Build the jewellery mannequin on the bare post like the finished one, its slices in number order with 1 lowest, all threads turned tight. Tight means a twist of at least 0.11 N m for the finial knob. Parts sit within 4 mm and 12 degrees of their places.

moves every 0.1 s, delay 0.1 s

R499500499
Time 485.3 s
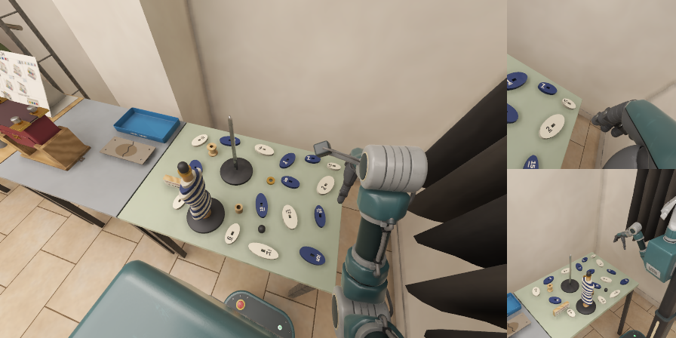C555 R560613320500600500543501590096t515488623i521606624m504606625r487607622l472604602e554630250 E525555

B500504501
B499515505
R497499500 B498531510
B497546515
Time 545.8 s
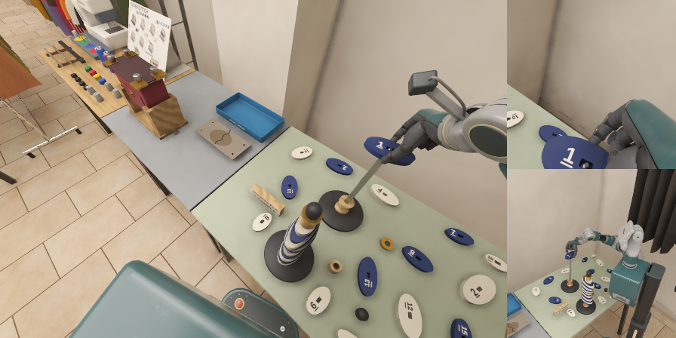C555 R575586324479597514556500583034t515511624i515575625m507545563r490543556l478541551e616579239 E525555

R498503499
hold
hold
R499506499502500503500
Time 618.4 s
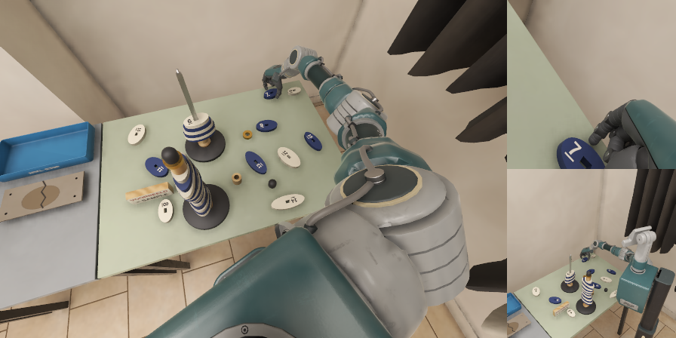C563 R519659421500600500432500573030t515515624i515578625m507543574r490540566l479540560e558592328 E466563

Rt500504500i500495500
Rt500504500i500495500
R499499498t500499500i500499500
Rt500507499i501493499m500500499r500500499l500500499
Rt501515497i502486497m500500497r500500497l500500497
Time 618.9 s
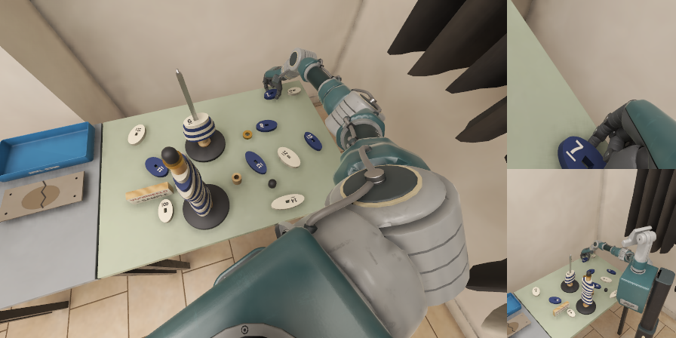C563 R519660421500600500432500573027t515517625i515574625m507543574r490540566l479540560e558593328 E466563

Rt502521495i503481495l501500497
Rt502520496m500500497r500500497
R499493498t502520496i502480495m500500497r500500497l501501498
R499483499m500500497l500500498
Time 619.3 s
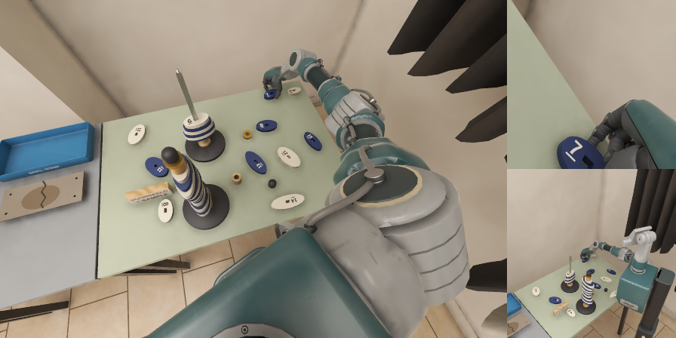C563 R519660421500600500432500573023t515519624i516572625m507543570r490540563l479540557e557593328 E466563

R498470504500498500500m500500497r500500497l500500498
R495459511500497500500m500500497r500500497l500500498
R492456518500496500500
R490459522500495500500m500500497r500501497l500501498
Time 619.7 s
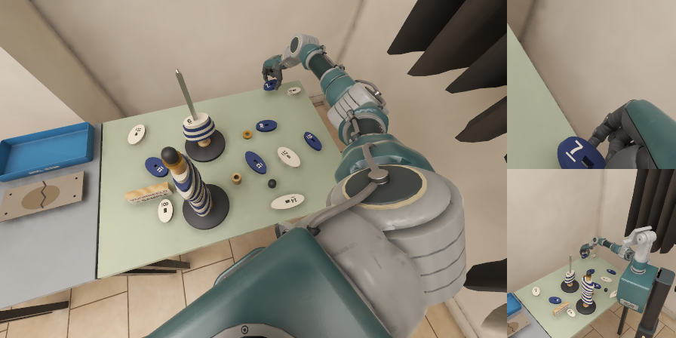C563 R518648425500600500430500571024t515519624i515572625m507543566r490540559l479540554e558589330 E466563

R491459517
R494455507500500500500
R499453499501503499500m500501498r499501499l500501499
R501456496501505500500
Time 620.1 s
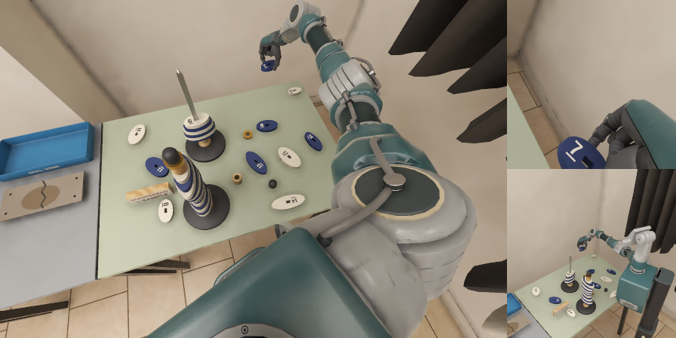C563 R515629431500600500428500570024t515519624i515572625m507544564r490541557l478541552e553579336 E466563

R500464496500504500500
R499474497500503500500m500501500r500501499l500500499
R499484498500502500500
R500492498
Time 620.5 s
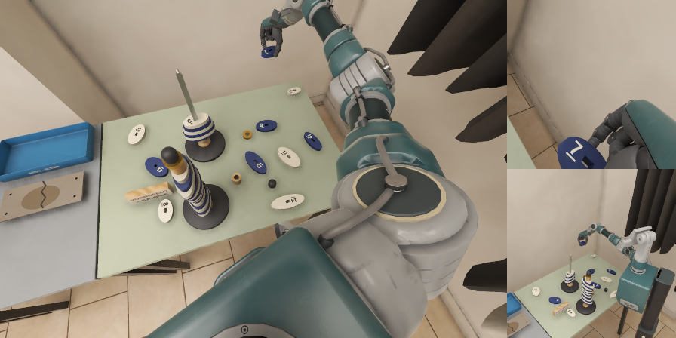C563 R515618431500600500431500573024t515519624i515572625m507545563r490542556l478542551e556577336 E466563

R500497498
hold
hold
B499503500
B497512500
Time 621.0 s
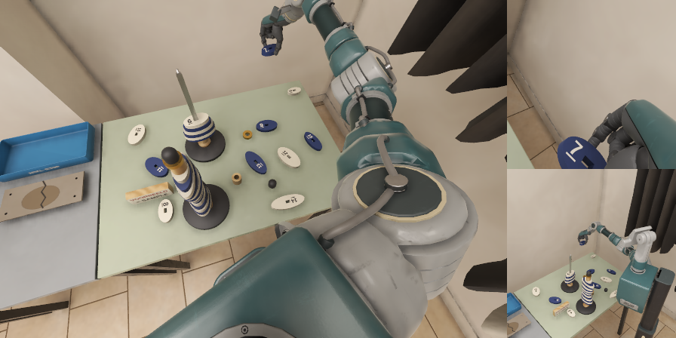C563 R515617431500600500432500573024t515519624i515572625m507545563r490543556l478542551e556576336 E466563

B495526499
B492540499
B489551499
B487559500
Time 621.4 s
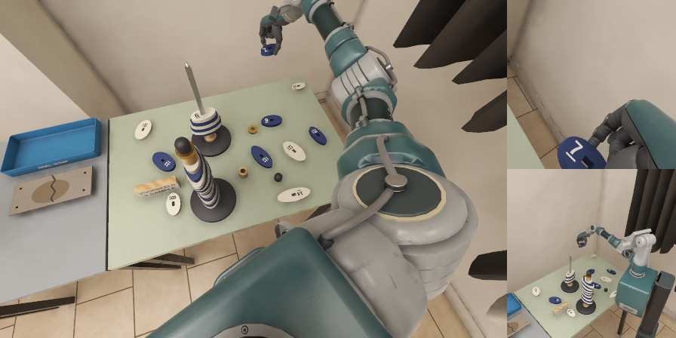C564 R514617430500600500432500573024t515519624i515572625m507545563r490543556l478542551e558576337 E466563

B486564499
B486565499
B487563499
B488559499
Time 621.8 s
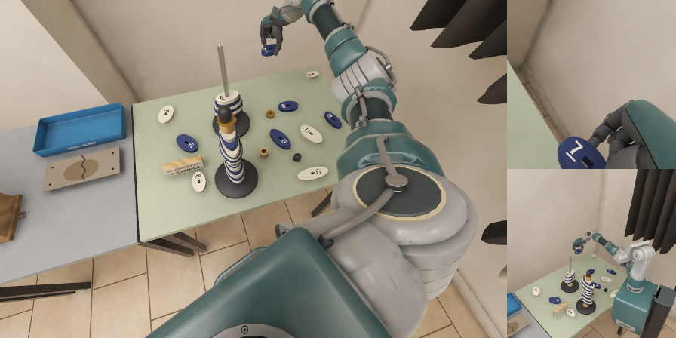C563 R515617431500600500432500573024t515519624i515572625m507545563r490543556l478542551e557576336 E466563

B489552499
B491542499
B493530499
B497516499
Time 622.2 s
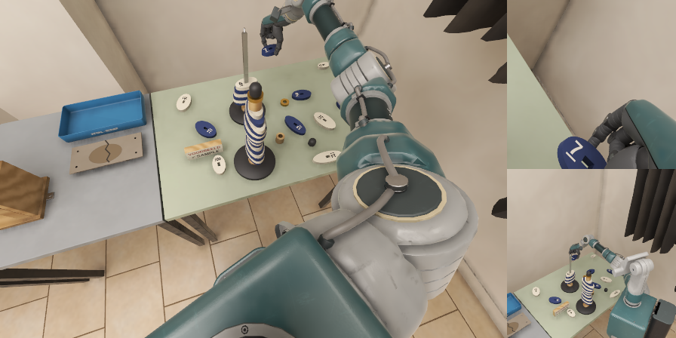C563 R516617431500600500432500573024t515519624i515572625m507545563r490543556l478542551e558576338 E466563

hold
Rt503521495
hold
hold
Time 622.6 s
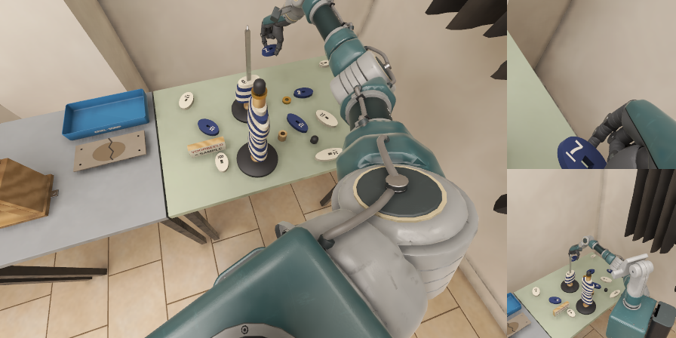C563 R516618431500600500432500573024t515519624i515572625m507545563r490543556l478542551e556576336 E466563

hold
hold
hold
hold
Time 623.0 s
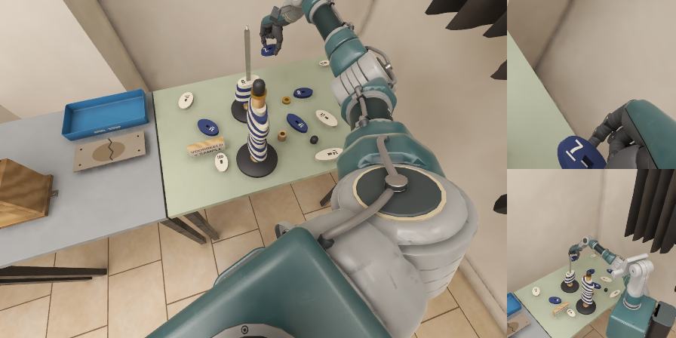C563 R515617431500600500432500573024t516519624i515572625m507545563r490543556l478542551e557576336 E466563

hold
hold
R496486492
R493472486500501500500
R489457480500502500500
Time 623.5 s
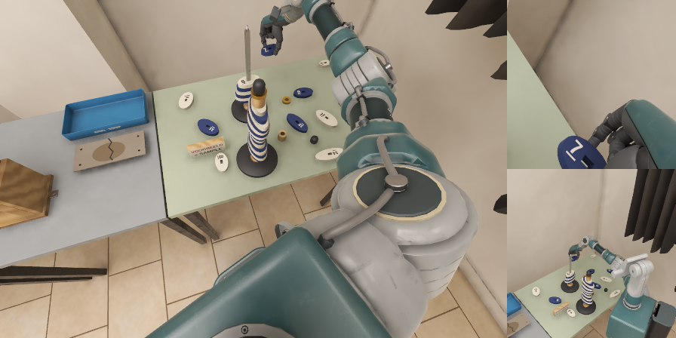C563 R515616430500600500432500573024t516519624i515572625m507545563r490543556l478542551e557576336 E466563

R487451477
R486447477500501500500
R485447477
R484447477
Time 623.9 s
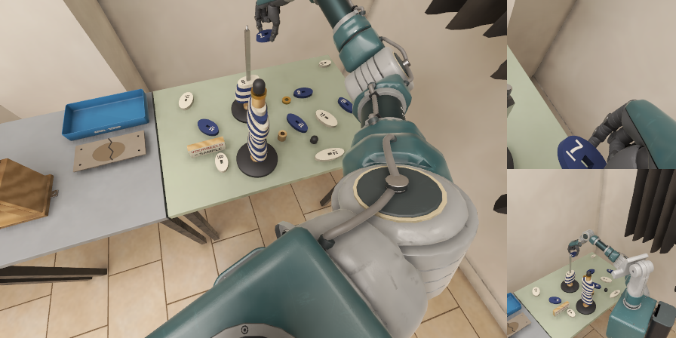C563 R510598422500600500433500575024t516519624i515572625m507545563r490543556l478542551e563572335 E466563

R482449476
R479457471499501501500t501520496
R476468466499502501500
R479483467500502500500
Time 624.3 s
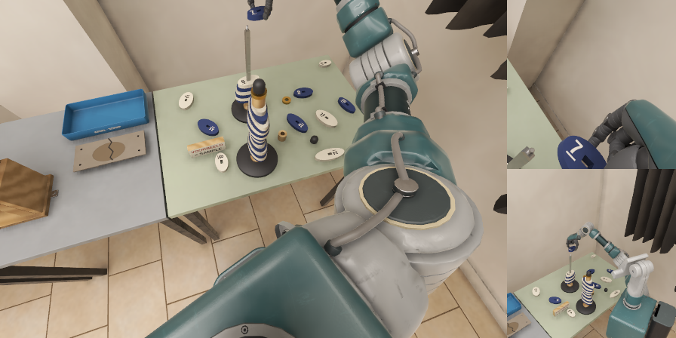C563 R503578413500600500434500575024t516519624i515572625m507545563r490543556l478542551e562567337 E466563

R484495472500502500500e506500498
R490508481
R495513490
R498511496
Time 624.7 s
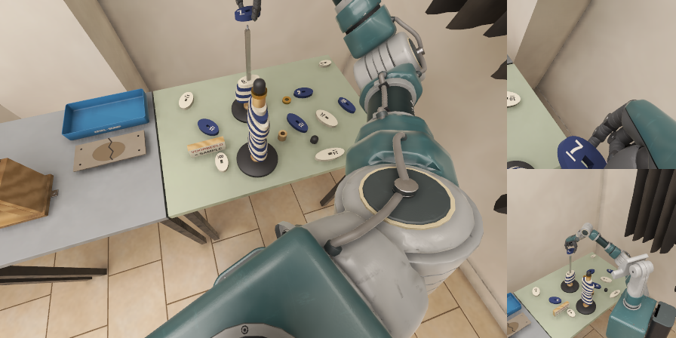C563 R496574402500600501436499577024t516519624i515572625m507545563r490543556l478542551e565567336 E466563

hold
hold
hold
R500500498
R500502499500501500500
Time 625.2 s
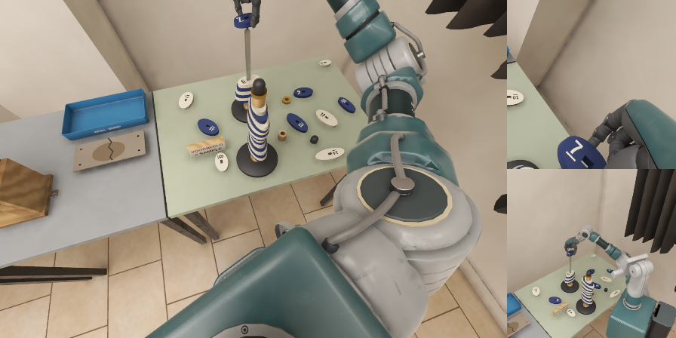C563 R496577401500600500436500577024t516519624i515572625m507545563r490543556l478542551e566568335 E466563

R500504500
R500505500
R500505499
R500504498
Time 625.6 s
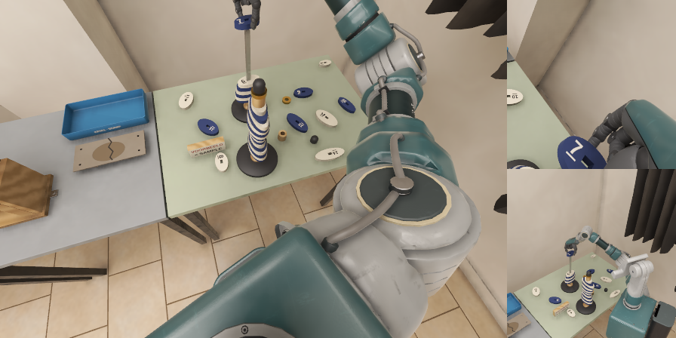C563 R496579402500600500437500578024t516519624i515572625m507545563r490543556l478542551e566569335 E466563

R500504498
R500505498
R500505499
R500504499
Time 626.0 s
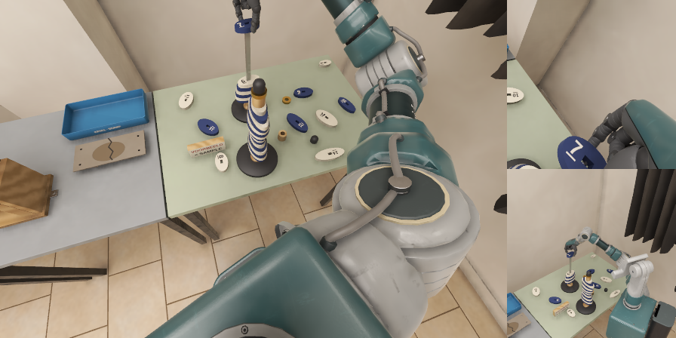C563 R496582401500600500437500578024t516519624i515572625m507545563r490543556l478542551e567570334 E466563

R500504498
R499505498
R499504498
hold
